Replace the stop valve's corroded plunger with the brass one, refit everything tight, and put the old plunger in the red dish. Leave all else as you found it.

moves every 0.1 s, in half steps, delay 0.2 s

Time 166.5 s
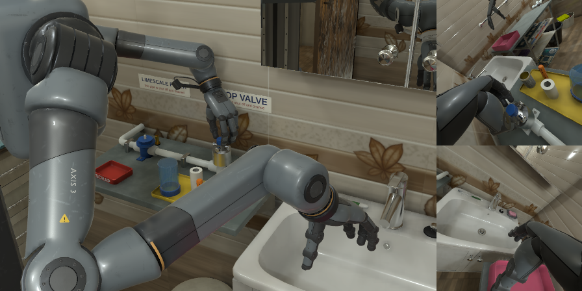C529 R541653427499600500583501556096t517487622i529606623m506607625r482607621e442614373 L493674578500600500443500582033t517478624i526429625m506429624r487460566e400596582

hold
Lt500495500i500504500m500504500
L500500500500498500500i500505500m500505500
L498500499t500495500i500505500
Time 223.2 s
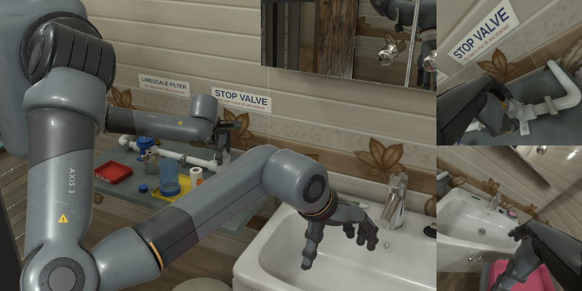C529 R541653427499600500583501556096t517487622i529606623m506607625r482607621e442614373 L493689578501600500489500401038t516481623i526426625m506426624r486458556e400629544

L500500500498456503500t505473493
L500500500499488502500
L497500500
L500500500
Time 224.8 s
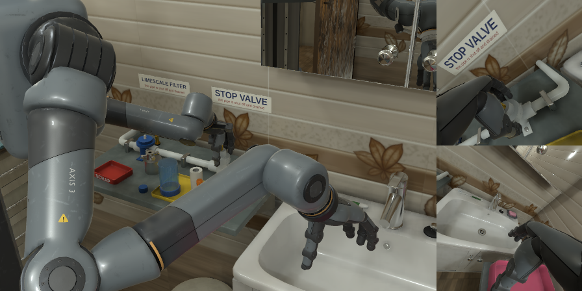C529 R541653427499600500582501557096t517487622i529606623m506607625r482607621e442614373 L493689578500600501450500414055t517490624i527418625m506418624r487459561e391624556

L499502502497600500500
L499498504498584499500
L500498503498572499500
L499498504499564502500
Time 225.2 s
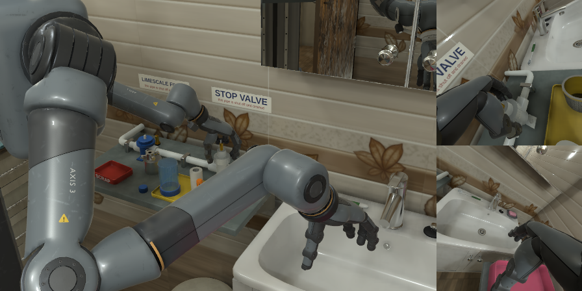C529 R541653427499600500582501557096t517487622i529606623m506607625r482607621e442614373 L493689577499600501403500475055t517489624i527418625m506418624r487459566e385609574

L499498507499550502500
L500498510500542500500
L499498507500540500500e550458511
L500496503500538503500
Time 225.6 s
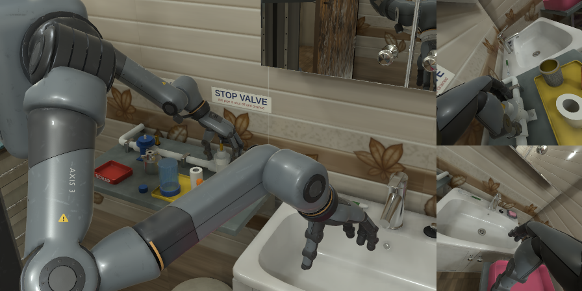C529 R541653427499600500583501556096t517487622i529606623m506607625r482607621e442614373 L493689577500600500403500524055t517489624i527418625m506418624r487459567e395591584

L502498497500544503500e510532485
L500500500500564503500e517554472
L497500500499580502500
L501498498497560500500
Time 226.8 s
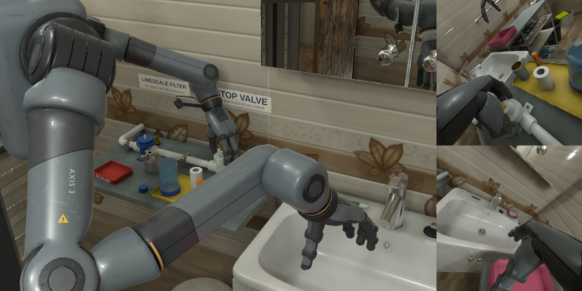C529 R541653427499600500582501557096t517487622i529606623m506607625r482607621e442614373 L493689578501600500443500582055t517489624i527418625m506418624r487459567e409595579

L497500500500496500500t501486498i500506499m500506499r500500498
L498500499500496500500t500501500i500500499m500503500r500501500
L498500499500492500500t500502500
L500500500500474500500t501495500i500503500m500501500r500500501
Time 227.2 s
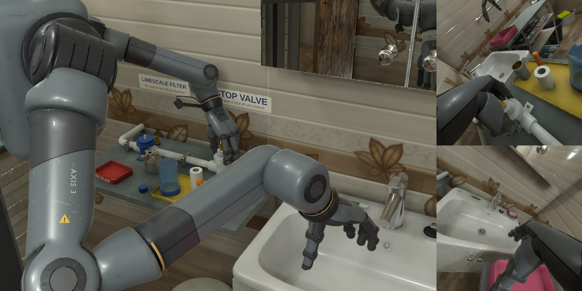C529 R541653427499600500582501557096t517487622i529606623m506607625r482607621e442614373 L493689578501600500441500581041t517481623i526423625m506424624r487459566e408595580

L499500502500458500500t502479496i499509499m500506498r500499498
L499500502500454500500t503468492i499515498m500513496r500500497e471480518
L500500500500458500500t503467490i499517497m500515495r500500497
L500500500501460498500t504467489i499519496m500517494r500500497e485472516
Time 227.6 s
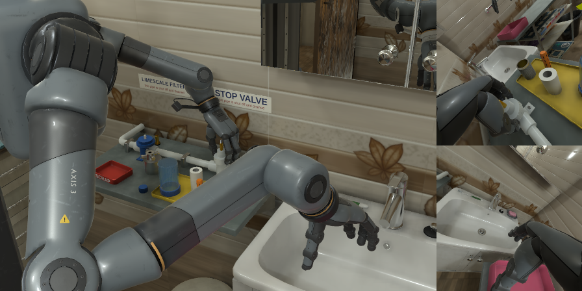C529 R541653427499600500583501556096t517487622i529606623m506607625r482607621e442614373 L493689578500600500428500569041t517481624i526424624m506425624r487460566e404594582

L500500500501460498500t504468490r500500497
L502500501500458500500m500517495r500500497e494474511
L501500498498460499500t504469490i499518496m500516495r500500497
L501500498498462499500t504471492i499516497m500514496
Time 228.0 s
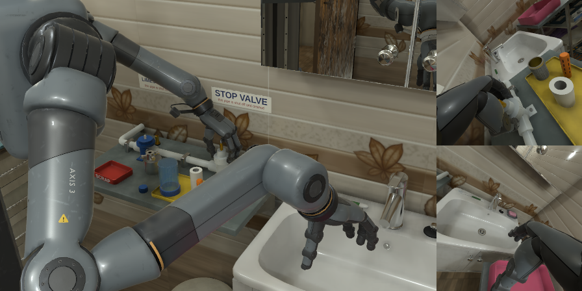C529 R541653427499600500582501557096t517487622i529606623m506607625r482607621e442614373 L492689578500600501410500543038t516479623i526424624m506426624r487460562e400588585

L502500497498460499500t504474493i499514497m500513496r500499497
L502500497500460500500t504476494i499513498m500511497
L501500498500460500500t504478495i499512498
L501502496500444500500t504479495i499511498m500510497r500499499
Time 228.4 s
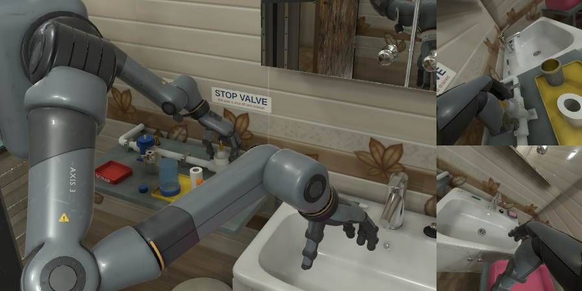C529 R541653428499600500582501557096t517487622i529606623m506607625r482607621e442614373 L493689578500600500401500515038t515480624i526425624m506426624r487459559e393593584

L502502497500416500500t504480495e468590434
L501500498501398498500i499510498m500509497r500499499
L501500498503394500500t505477495i499511498m500510497r500499499e515580420
L501500498502394501500t505473493i499513497m500512496
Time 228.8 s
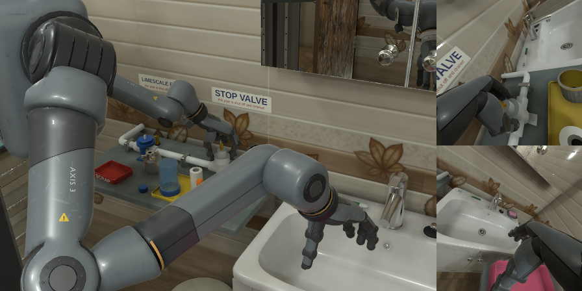C529 R541653428499600500582501557096t517487622i529606623m506607625r482607621e442614373 L493689578500600500405499470039t515481624i526425625m506426624r487458557e385608574

L503500500500394500500t505471492i499515497m500513496
L503500500501394498500e576536430
L502500501502394501500t505470492
L502500501502394501500
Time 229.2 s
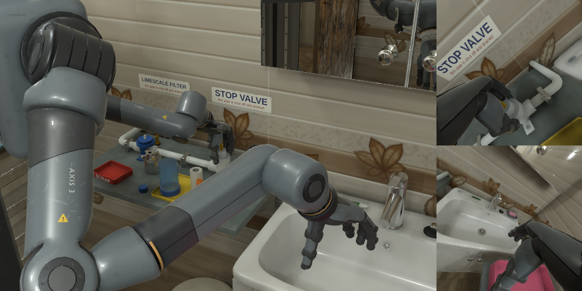C529 R541653427499600500582501557096t517487622i529606623m506607625r482607621e442614373 L492689578500600500454500411038t516481623i526426624m506427624r486457556e392623557

L502500501500394500500
L502500501499422502500t505472492i499513497m500511496
L500500500500464503500t506474494i499512498m500510497
Lt506475494i499511498
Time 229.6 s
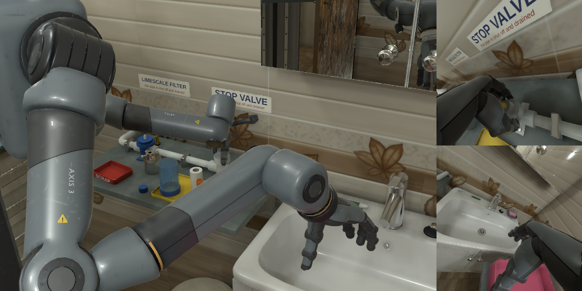C529 R541653427499600500583501556096t517487622i529606623m506607625r482607621e442614373 L493689578501600500538500408038t515481623i526426625m506427624r486457556e415624541

Lt506476495
Lt505478495i499511498m500509497
L502500501499502502500t502489498i500505499m500504499
L502500501498504503500t499500500i500499500m500499500
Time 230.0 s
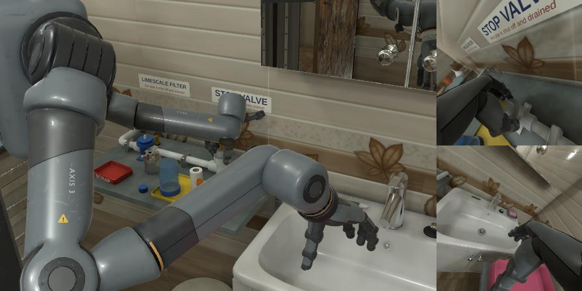C529 R541653427499600500583501556096t517487622i529606623m506607625r482607621e442614373 L492689578501600501546501411039t516481624i526426625m506427624r486457556e416624541

L500500503499514502500t499501500e487502513
L500500503499532502500t500501500i500499500m500498500
L497502500498558503500t501501500i500498500m500498500
L497502500499584502500t500502500i500496500m500497500
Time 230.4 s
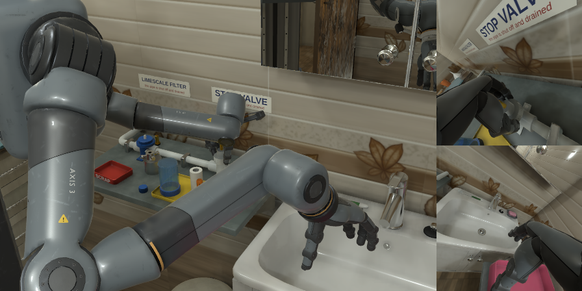C529 R541653427499600500583501556096t517487622i529606623m506607625r482607621e442614373 L493689578500600501541501409042t515483624i526424625m506425625r486457556e415624542

L496502499499600502500t500508500i501493500m500492500r500502504e405496562
L496502499499606502500t501507500i500495500m500495500r500503506
L496502499499606502500t501505500r500502508
L497502500499606502500t501500500e433454572
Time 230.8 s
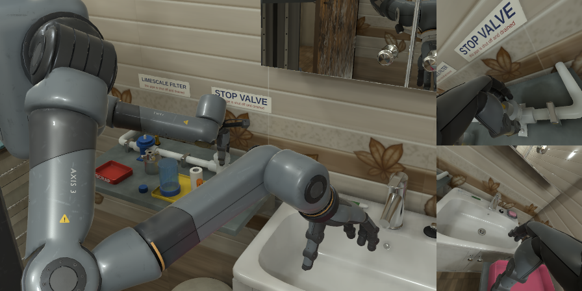C529 R541653427499600500583501557096t517487622i529606623m506607625r482607621e442614373 L493689578500600501484501401049t516486624i527421625m506421625r486458557e399625552

L499502502499606502500r500500504
L499500502497606500500t500498500r500500503
L499500502497596500500e503416577
L500498503498582499500
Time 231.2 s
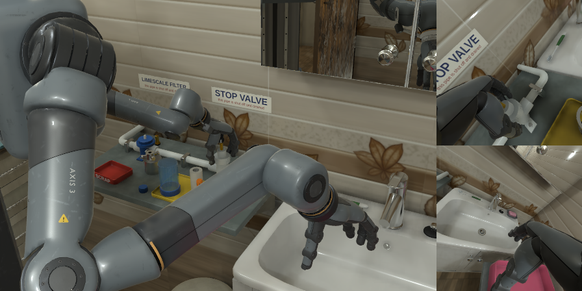C529 R541653427499600500582501557096t517487622i529606623m506607625r482607621e442614373 L493689578499600501417500444056t517490624i527418625m506418625r487460565e386616567

L499498504497572500500
L501498506497560500500
L501496508500544500500
L499498507500536500500
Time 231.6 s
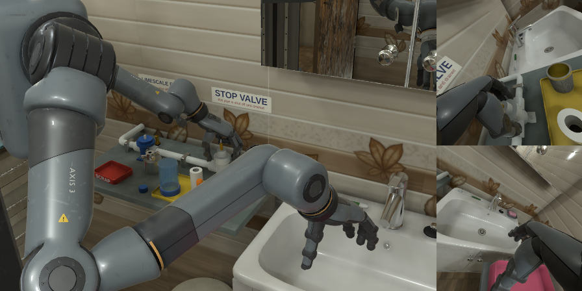C529 R541653427499600500583501557096t517487622i529606623m506607625r482607621e442614373 L493689577500600501400500507055t517489624i527418625m506418625r487460567e390598582

L499498504500534503500e545462508
L502496504500534503500
L502498497499538502500e503530487
L501498498500552500500e505552478
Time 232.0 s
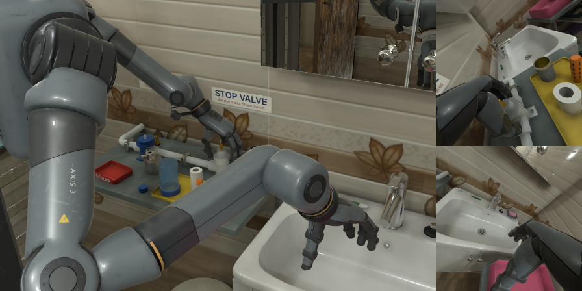C529 R541653427499600500583501556096t517487622i529606623m506607625r482607621e442614373 L493689578500600501407500537055t517489624i527418625m506418625r487460567e402584586

L497502500500572503500
L498500499499572502500
L502498497498542499500
L503500500500512500500
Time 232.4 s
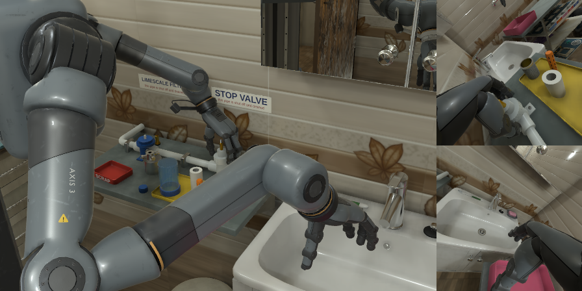C529 R541653427499600500582501557096t517487622i529606623m506607625r482607621e442614373 L492689578500600501429500571055t517489624i527418625m506418625r487460567e405593582

hold
hold
hold
Lt500499500i500502500m500502500
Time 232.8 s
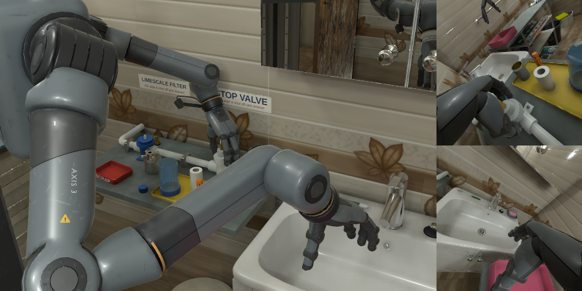C529 R541653427499600500583501556096t517487622i529606623m506607625r482607621e442614373 L493689578500600500444501583055t517489624i527418625m506418625r487460567e409594580

L502500501500498500500t500493500i499507500m500507500
L500500500500496500500i499508500m500508500
Lt501491499i500504500m500504499r500500499
L497500500500496500500t500499500i500502500m500502500r500500501
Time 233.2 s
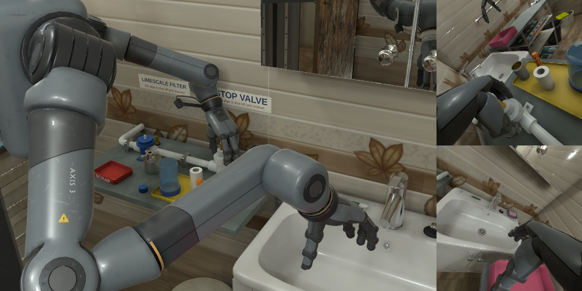C529 R541653427499600500582501557096t517487622i529606623m506607625r482607621e442614373 L493689578501600500443501582051t517487624i527420625m506420625r487460567e409594580

L499500502500492500500t501495499i500504499m500503499r500500499
L500500500500476500500t501483497i499511498m500510498r500500498
L500500500502458501500t503471492i499517496m500516495r500500497
L500498500500454500500t503468491i499517496m500516495r500500497
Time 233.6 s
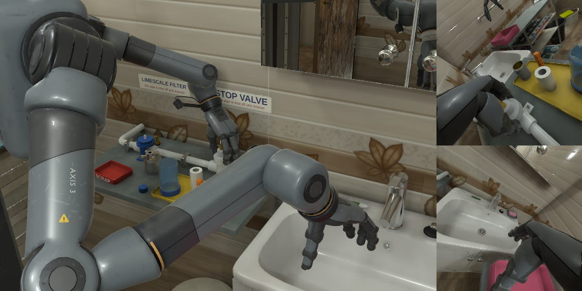C529 R541653427499600500583501557096t517487622i529606623m506607625r482607621e442614373 L493689578501600500440501580042t517483624i526424625m506424625r487460567e408594580

L499498502500458497500t504467490i499518496m500516495r500500497e478474518
L499500502501460498500i499518496m500516495r500500497
L500500503500460500500r500500497
L500500503500460500500t504470491m500515495r500500497e496472512
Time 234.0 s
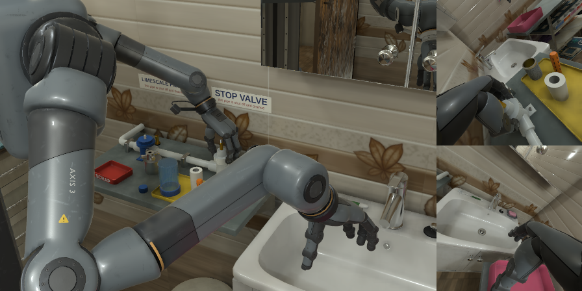C529 R541653427499600500583501557096t517487622i529606623m506607625r482607621e442614373 L493689578500600500418500557038t516480623i526426624m506427624r487460563e402591584

L500500500500462500500t504472493i499517497m500514496
L501500498498464499500t503474493i499515497m500513496r500499497
L501500498498462499500t503476494i499514497m500512496
L500500497500462497500t503477495i499512498m500511497
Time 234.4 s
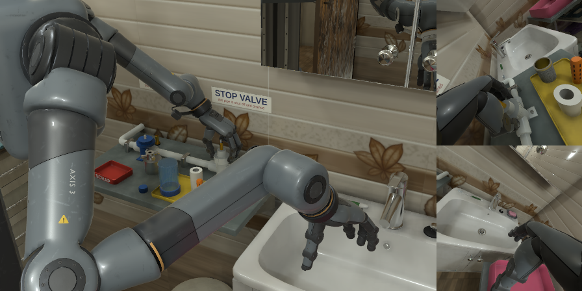C529 R541653427499600500583501556096t517487622i529606623m506607625r482607621e442614373 L493689578499600501405499530038t516481623i526426624m506427624r487460560e400586586

L498500499501462498500t503480496i499511498m500510498r500499499
L501500498500454500500t504481496m500509497
L502502497500428500500t504482496i499511498r500499499e468580444
L501502498501406498500t504481496r500499499
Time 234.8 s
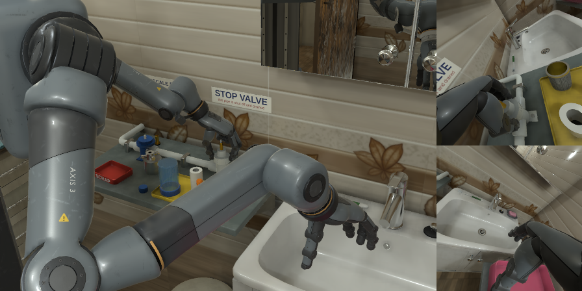C529 R541653428499600500582501557096t517487622i529606623m506607625r482607621e442614373 L493689578500600500400500503039t515481623i526426625m506427625r487459557e390598582

L498500499501396498500t504478495m500510497
L500500500501394498500t504475494i499513497m500511497e528570426
L501500498500394500500t504473493i499514497m500513496
L501500498502394501500i499514497
